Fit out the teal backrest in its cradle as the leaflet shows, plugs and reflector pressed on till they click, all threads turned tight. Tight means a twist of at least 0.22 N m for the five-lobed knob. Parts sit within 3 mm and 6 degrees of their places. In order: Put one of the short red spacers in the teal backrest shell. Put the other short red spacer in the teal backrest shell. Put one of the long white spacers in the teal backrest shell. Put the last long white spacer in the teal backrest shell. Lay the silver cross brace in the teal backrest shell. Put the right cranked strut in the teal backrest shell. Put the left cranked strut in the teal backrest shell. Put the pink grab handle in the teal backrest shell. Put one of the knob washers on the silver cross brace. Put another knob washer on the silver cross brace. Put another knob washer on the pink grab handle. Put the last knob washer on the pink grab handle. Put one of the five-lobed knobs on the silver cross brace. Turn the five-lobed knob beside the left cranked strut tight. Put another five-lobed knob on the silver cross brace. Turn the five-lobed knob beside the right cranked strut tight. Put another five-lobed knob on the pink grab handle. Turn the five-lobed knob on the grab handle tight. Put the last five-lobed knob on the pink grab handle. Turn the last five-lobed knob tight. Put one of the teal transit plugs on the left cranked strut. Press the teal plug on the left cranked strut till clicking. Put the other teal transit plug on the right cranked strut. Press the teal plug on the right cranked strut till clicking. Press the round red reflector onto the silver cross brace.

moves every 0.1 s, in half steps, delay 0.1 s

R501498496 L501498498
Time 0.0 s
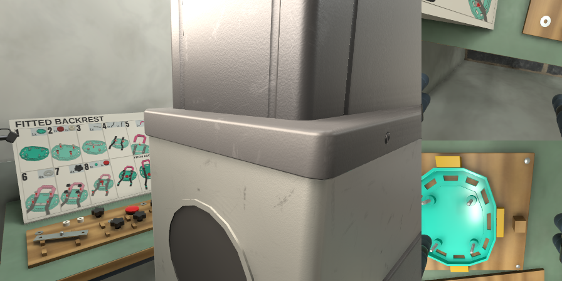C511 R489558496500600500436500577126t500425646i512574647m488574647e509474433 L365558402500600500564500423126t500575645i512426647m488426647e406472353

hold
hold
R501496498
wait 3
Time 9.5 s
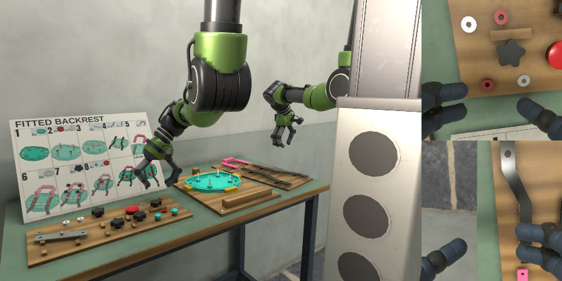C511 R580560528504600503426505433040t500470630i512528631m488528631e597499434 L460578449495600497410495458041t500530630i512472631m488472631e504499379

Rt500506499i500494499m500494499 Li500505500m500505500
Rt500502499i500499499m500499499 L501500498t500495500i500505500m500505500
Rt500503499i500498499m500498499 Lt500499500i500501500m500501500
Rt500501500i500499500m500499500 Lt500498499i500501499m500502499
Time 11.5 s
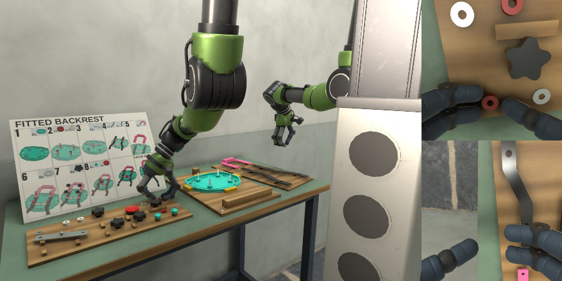C511 R580560527504600504426505433024t500479629i512520631m488520631e597499434 L460587449495600498410495458017t500518630i512483630m488483631e503498382

L501498498
Li500499500
L499498498m500499500
Lm500499500
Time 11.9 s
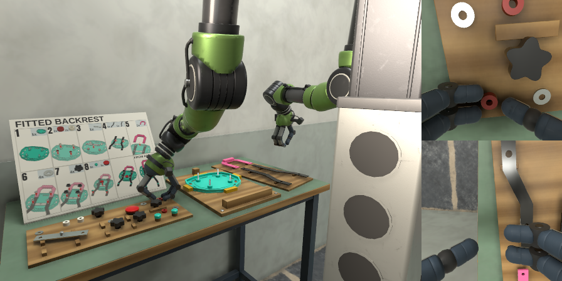C511 R580560528504600504426505433024t500479629i512520631m488520631e597499434 L460587449495600498410495458017t500518630i512483630m488483630e503498382

hold
hold
hold
hold
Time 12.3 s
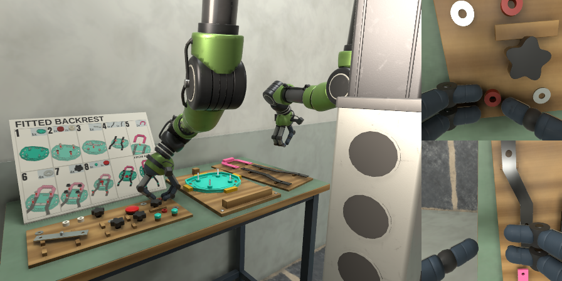C511 R580560527504600504426505433024t500479629i512520631m488520631e597499434 L460587449495600498410495458018t500518630i512483630m488483630e503498382

hold
L502498499t500500499
L501496498t500496499i500504500m500504500
Lt500495500i500505500m500505500
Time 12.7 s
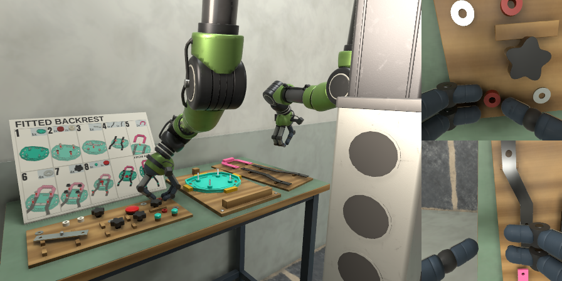C511 R580560527504600504426505433024t500479629i512520631m488520631e597499434 L461587449495600498410495458016t500517629i512483630m488483631e503498382

Lm500505500
Lt500496500i500505500m500505500
Lt500495500i500505500m500505500
Lt500497500i500502500m500505500
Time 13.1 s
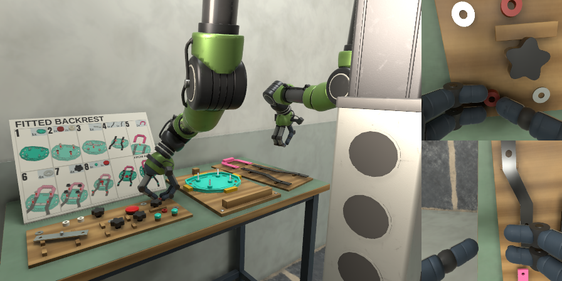C511 R580560527504600504426505433024t500479629i512520631m488520631e597499434 L461587449495600498410495458005t500512629i512488631m488490631e503498382

Lt500501500i500499500m500505500
Lt500499500i500502499m500500499
Lt500497499i500503498m500500499
hold
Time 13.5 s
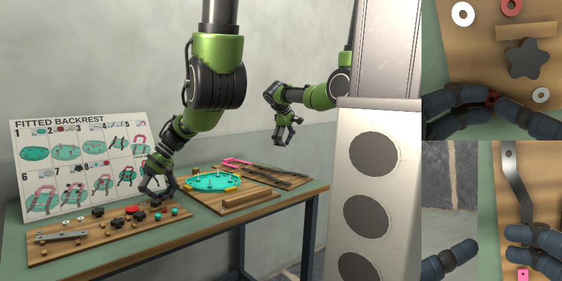C511 R580560527504600504426505433024t500479629i512520631m488520631e597499434 L461586449495600498410495458003t500511629i512488631m488493630e503498382

hold
L501498498
L501496498
hold
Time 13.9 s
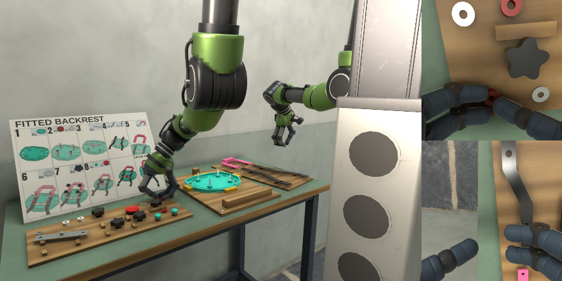C511 R580560527504600504426505433024t500479629i512520631m488520631e597499434 L461586449495600498410495458003t500510629i512488631m488493630e503498382

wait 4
L499498498
hold
hold
L504460499
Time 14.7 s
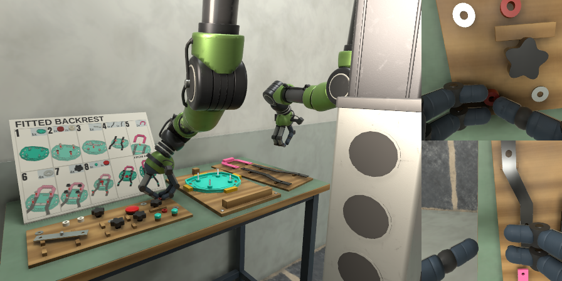C511 R580560527504600504426505433024t500479629i512520631m488520631e597499434 L461586449496600498410495458003t500510629i512488631m488493630e503498382

L516426506
L553412526501500502500
L595424547499502504500
L629454564497502505500
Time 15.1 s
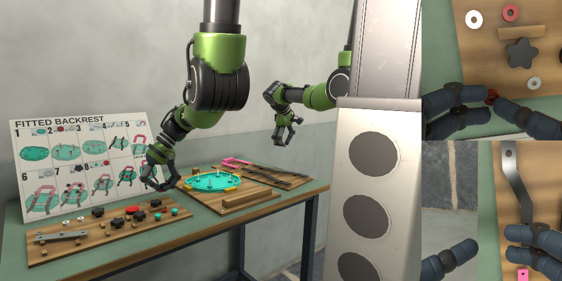C511 R580560527504600504426505433024t500479629i512520631m488520631e597499434 L465575451495600498410495458003t500510629i512488631m488493630e505499379

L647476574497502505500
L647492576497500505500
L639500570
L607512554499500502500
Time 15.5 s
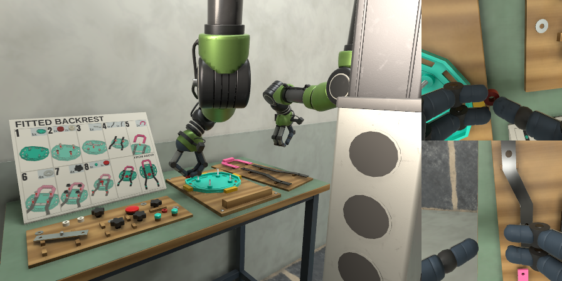C511 R580560527504600504426505433024t500479629i512520631m488520631e597499434 L488571464491600497410490459003t500510629i512488631m488493630e509496391

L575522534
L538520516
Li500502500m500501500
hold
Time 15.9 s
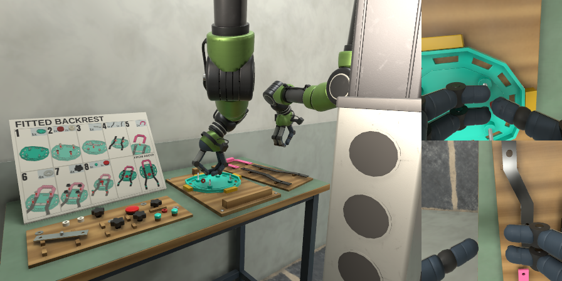C511 R580560527504600503426505433024t500479629i512520631m488520631e597499434 L501574470490599496410489459000t500508629i512491630m488493630e512494398

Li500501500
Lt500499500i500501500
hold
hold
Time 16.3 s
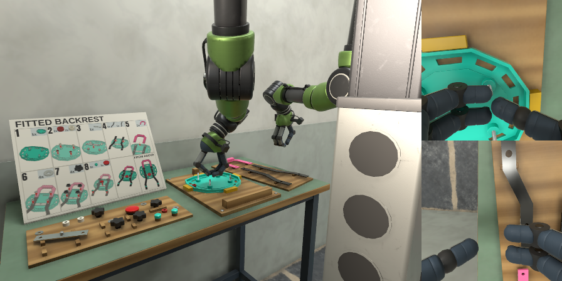C511 R580560527504600503426505433024t500479629i512520631m488520631e597499434 L501574470490599496410490459000t500508629i512492630m488493630e512494398

L481480478501516498500t500501501i500500501m500500501
L457460454501536496500t500510508i500490508m500490508
L427448421502562491500t500524513i500474514m500473514
L406444398504580491500t500533514i500468514m500467514
L397446390501588489500i500477507m500476507
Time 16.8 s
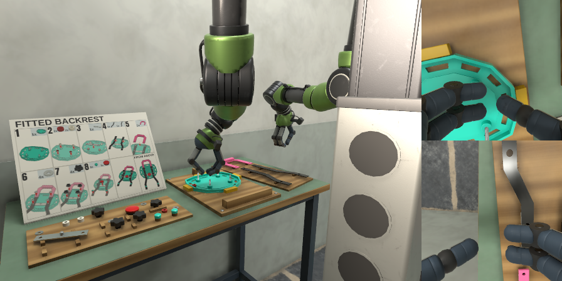C511 R580560528504600503426505433024t500479629i512520631m488520631e597499433 L491568460495600499401495486042t500529642i512470644m488471644e508499378

L401448396502584491500t500516504i500486503m500485503
L417458416500570494500
L438470437501552496500
L465482464500532500500
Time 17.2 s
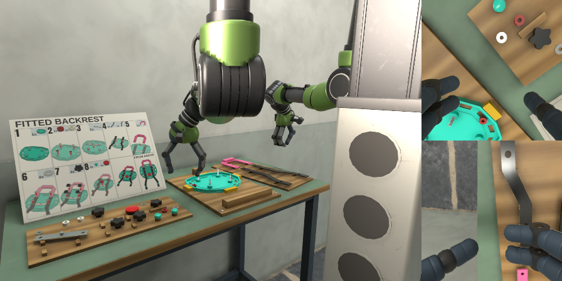C511 R580560527504600504426505433024t500479629i512520631m488520631e597499434 L478561446500600501403499525071t500545646i512457647m488457646e510499355

hold
hold
L501500496
hold
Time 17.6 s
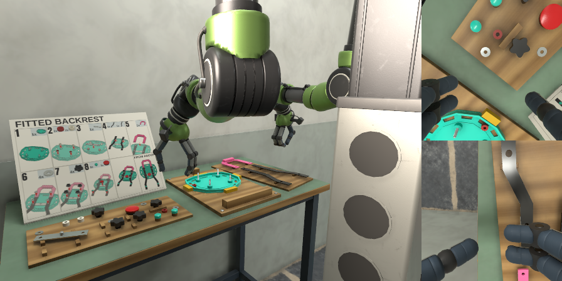C511 R580560527504600503426505433024t500479629i512520631m488520631e597499434 L475559443500600501406499535072t500545646i512456647m488456647e511499353

hold
hold
L513508532500506500500t500497495i500504494m500504494
L526516569501510502500t500488484i500512484m500512484
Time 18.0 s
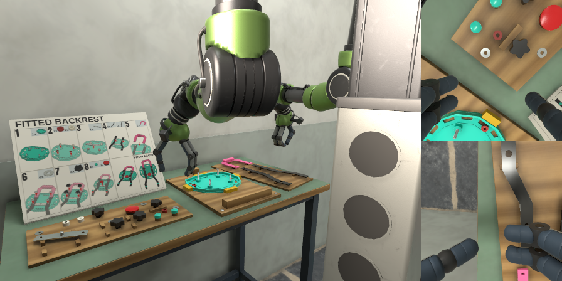C511 R580560527504600504426505433024t500479629i512520631m488520631e597499434 L475559444499600501406499535069t500544645i512458645m488458645e511499353

L544526614501518504500t500488485i500511485m500512485
L552534637502520506500t500489490i500510491m500510491
L552552635504520505500t500490496i500510497m500510497
L544568614504518505500t500490499i500511499m500512499
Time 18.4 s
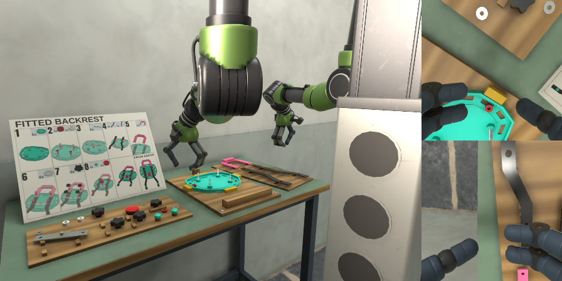C511 R580560527504600504426505433024t500479629i512520631m488520631e597499434 L482565465497600501411496545039t500529630i512472631m488473631e507499371

L530574573t500496499i500502499m500502499
L517568537t500497499i500502499m500502499
L507546510t500497500i500504500m500503500
L502524499t500495500
